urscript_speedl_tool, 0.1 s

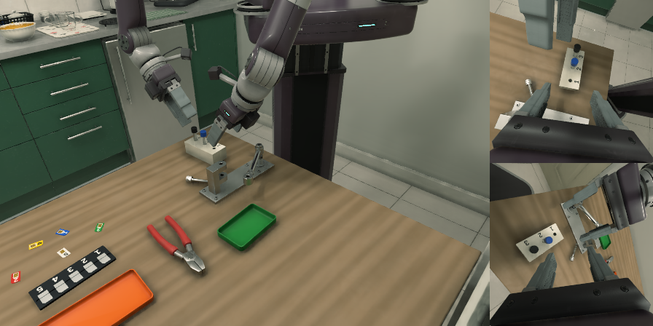R -159 367 765, 52 75 -41, 36 -63 -68, 60. L -68 404 743, -43 82 37, 64 -1 77, 76. Camera 1299, -3 56 83, 100 5 0

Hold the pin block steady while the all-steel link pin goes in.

speedl(in_tool([-0.056, 0.033, 0.028, -0.05, 0.13, -1.43]), a=5) # right
rq_move(104) # right
speedl(in_tool([0.000, 0.000, 0.000, 0.00, 0.00, 0.00]), a=5) # left
rq_move(49) # left
